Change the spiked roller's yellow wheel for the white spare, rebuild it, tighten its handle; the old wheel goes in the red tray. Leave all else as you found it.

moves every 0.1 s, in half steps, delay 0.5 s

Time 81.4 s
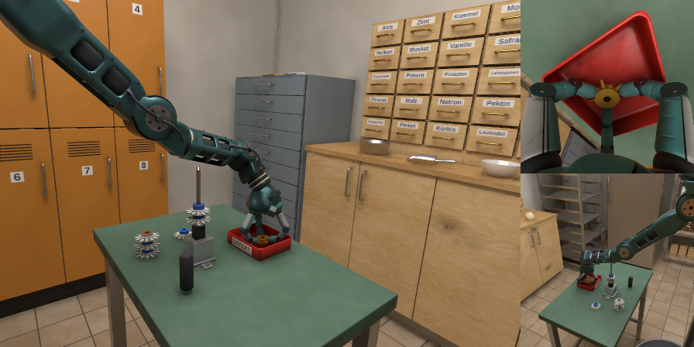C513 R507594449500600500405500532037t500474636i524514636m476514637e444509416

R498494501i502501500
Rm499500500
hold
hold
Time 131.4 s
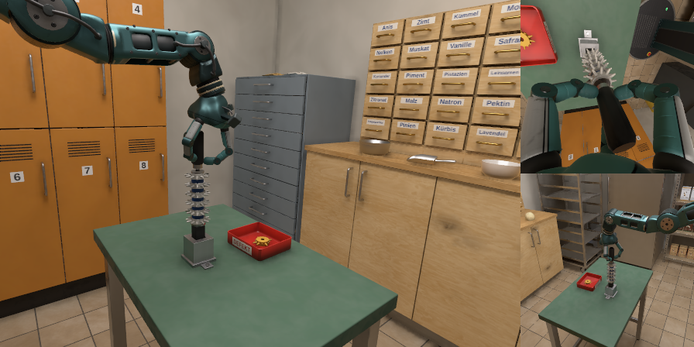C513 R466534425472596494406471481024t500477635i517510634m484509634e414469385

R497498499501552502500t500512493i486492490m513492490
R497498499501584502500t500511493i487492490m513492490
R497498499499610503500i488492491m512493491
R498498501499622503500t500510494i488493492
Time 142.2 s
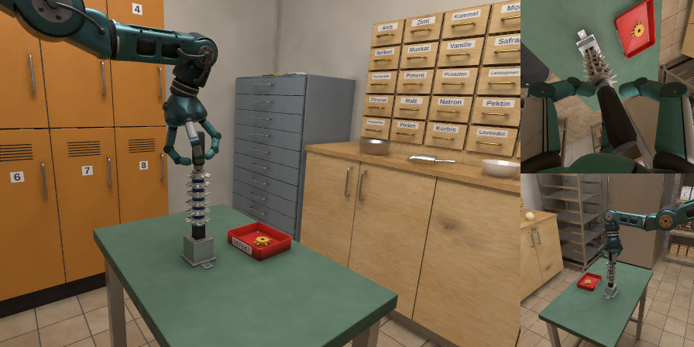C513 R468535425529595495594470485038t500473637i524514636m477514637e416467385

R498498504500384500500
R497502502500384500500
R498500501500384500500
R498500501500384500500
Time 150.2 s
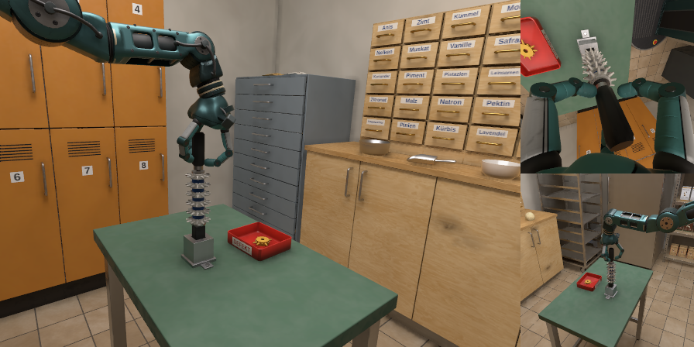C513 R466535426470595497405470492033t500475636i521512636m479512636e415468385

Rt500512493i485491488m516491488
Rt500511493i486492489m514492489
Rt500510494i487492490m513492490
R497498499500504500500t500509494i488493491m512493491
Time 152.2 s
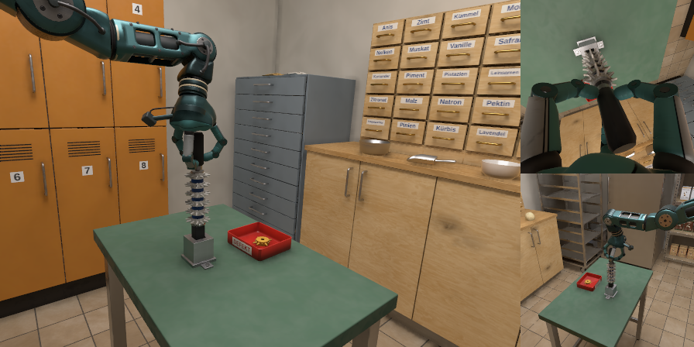C513 R467535427506596528519471594024t500478635i517510635m483510634e416466386

R503498498502584499500i484490487m516490487
R502498499502574499500i484490487m516490487
R502498499502568499500i484490487m516490487
R502498499502564499500i484490487m515489487
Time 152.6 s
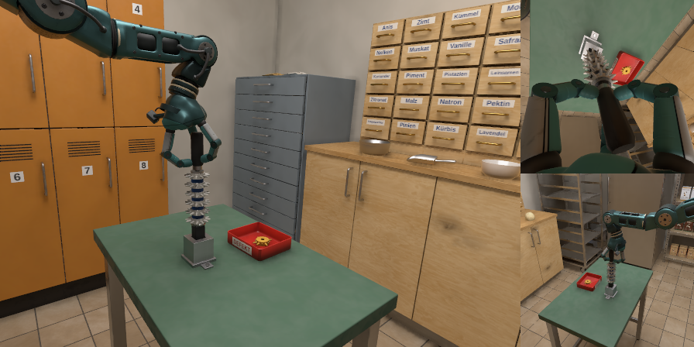C513 R468535426526596513584471546024t500478635i517510634m483510634e416465386

R502498499502562499500t500515490i482488484m518488484
R500498500501560497500t500517489i480487482m520487482
R499498498501560497500t500519487i478486479m522486479
R499498498501558497500i478486479m522485479
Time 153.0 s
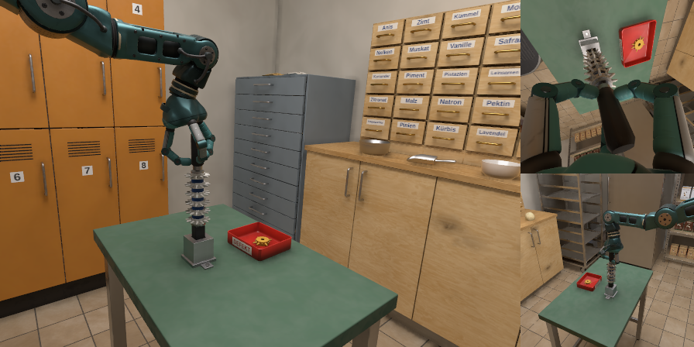C513 R468535426529596497595471492024t500478635i517510634m483510634e417465386

R501498497499554498500t500518488i478486479m523485478
R501498497499546498500i479486479m523485477
R498498497499530498500i479486479m523485476
Ri479486480m524484476
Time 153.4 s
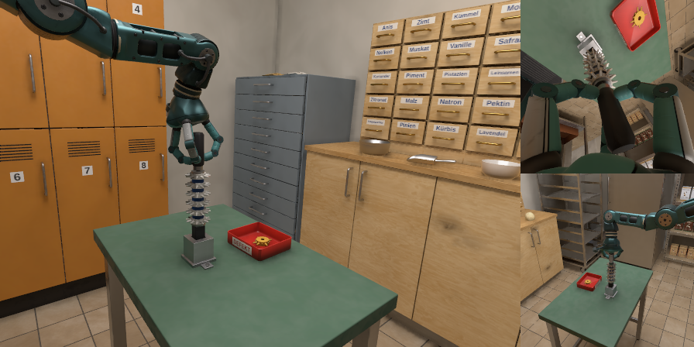C513 R468535425525596485583471453023t500478635i516509634m483510635e417466385

Ri480487480m524484475
R497500495498506497500i480487481m524484475
Ri480487481m524484475
Ri480487481m524484474
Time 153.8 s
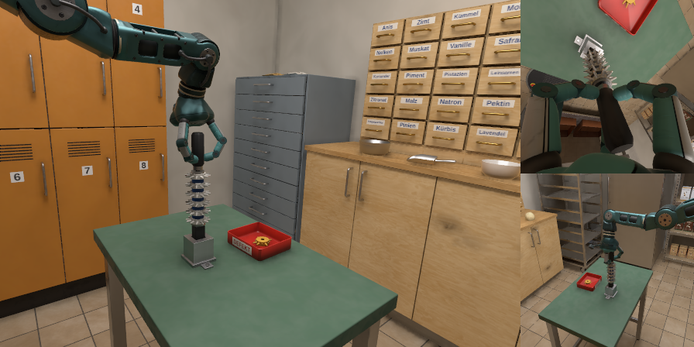C513 R468535425518596478563472428023t500478635i515509634m482510636e417466385

Rt500514491i485490486m520486481
Rt500505497i494496496m508495495
Rt500499500i500500501m500500501
Rt500499500i501501500m499500500
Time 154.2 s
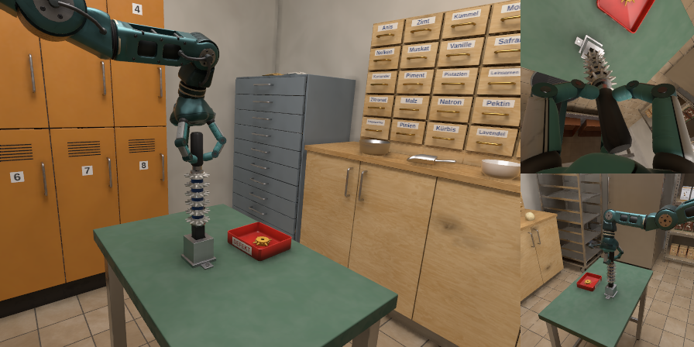C513 R468535425517596478562472426023t500478635i515508634m482511636e417466385

Rt500498500i502501500m499501500
Rt500498500i502501499m498501499
Rt500497500i503501500m497502500
Rt500498500i502501500m498501500
Rt500500499
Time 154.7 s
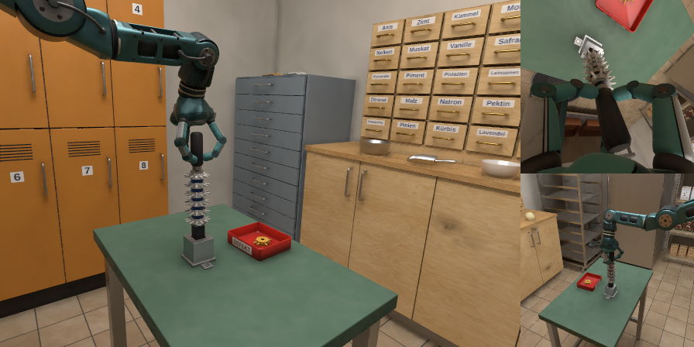C513 R468535425518596478561472426025t500476635i515509635m481511637e416466385

Rt500501500
Rt500499500i503502500m498501499
Rt500495501i507504501m494503499
R500496500500498500500t500495502i507504502m495503500
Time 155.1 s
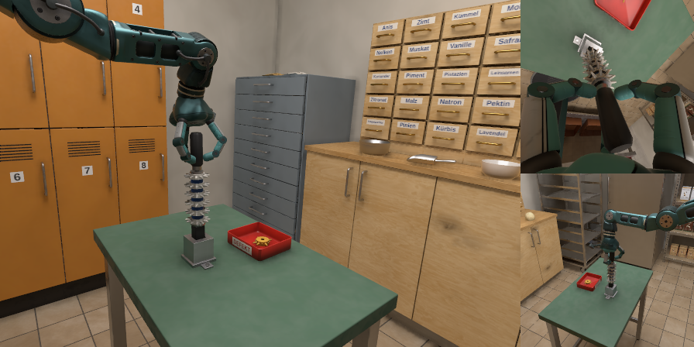C513 R468535425518596477560471426031t500474635i518510634m479512637e416467385

R500480500
R500460500500500500500i503502501
R500434500
R500416500500502500500t500497502i504502503m497502503
R500416496500506500500t500494507i508505510m492505510
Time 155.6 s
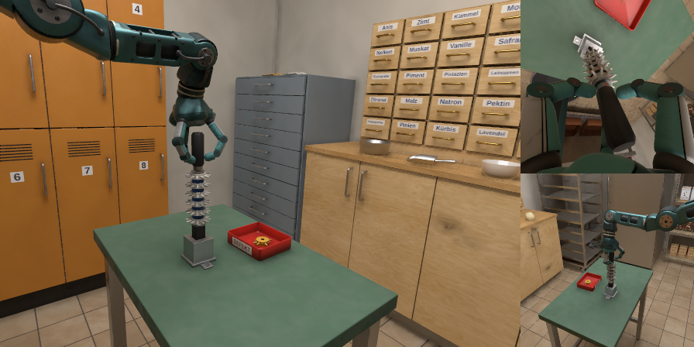C513 R468535425518596477560471426036t500472635i521512635m477513636e416467385

R500430486501514502500t500490514i508505513m492505513
R505448459505538504500i508504511m493504510
R508460431510564505500
R510472406515588505500
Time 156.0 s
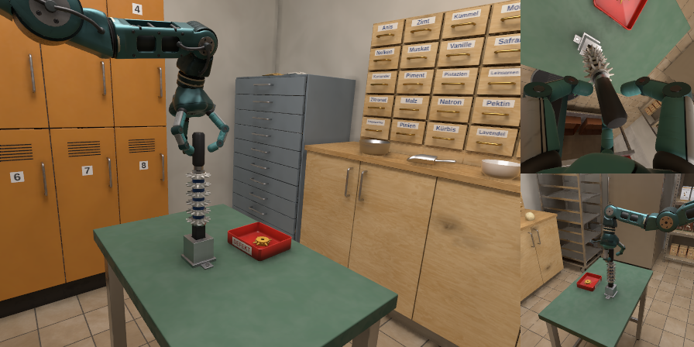C513 R468528425518596477560471426045t500469637i526515636m473515637e416468385

R509480395519600504500
R506486397522600501500t500498500
R504488405521590499500
R502490425513562499500t500499500
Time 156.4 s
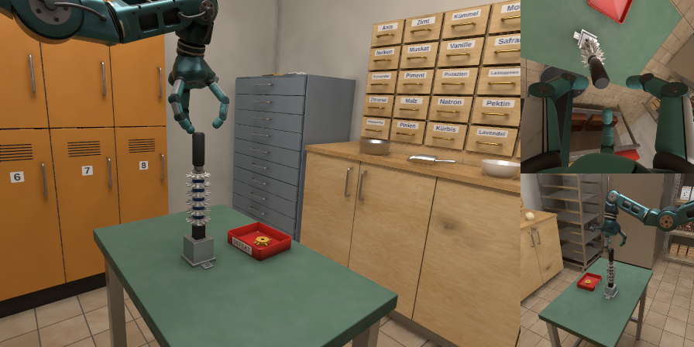C513 R468512421515596477551472418066t500459649i536521649m464521649e417468383

R503492448506534498500
R503496475502512499500
R502500492
hold
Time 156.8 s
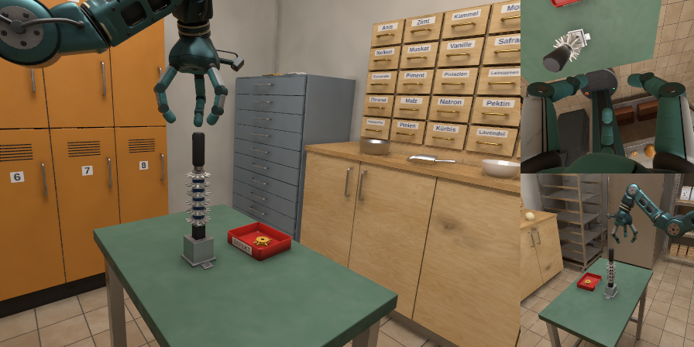C513 R469508401499599486489486402069t500458651i538522651m463521650e416480367

hold
hold
hold
hold
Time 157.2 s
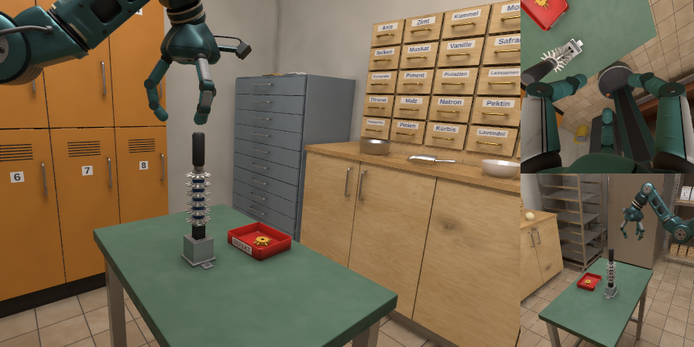C513 R470506390497600494459493409069t500457651i538522651m463521650e414485359

hold
hold
hold
hold
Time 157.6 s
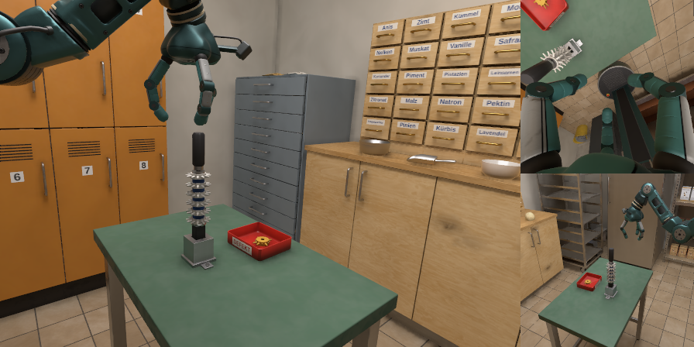C513 R470506390497600493460493409069t500457651i538522651m463521650e414485359

hold
hold
hold
hold
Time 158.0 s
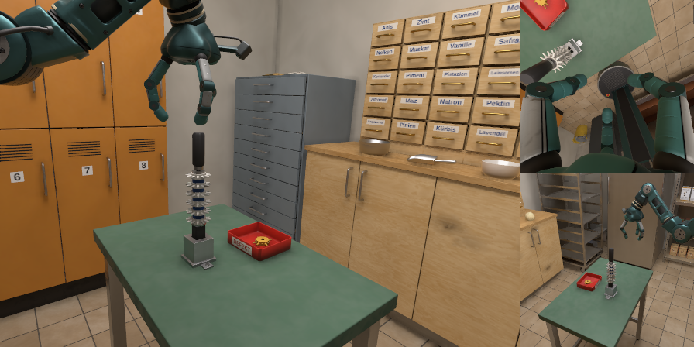C513 R470506390497600493460493409069t500457651i538522651m463521650e414485359

hold
hold
hold
hold
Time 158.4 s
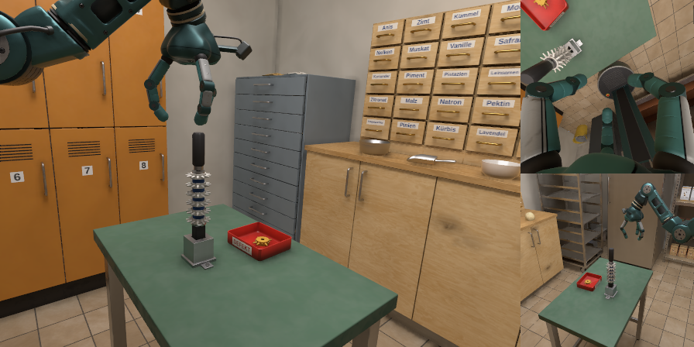C513 R470506390497600493460493409069t500457651i538522651m463521650e414485359

done
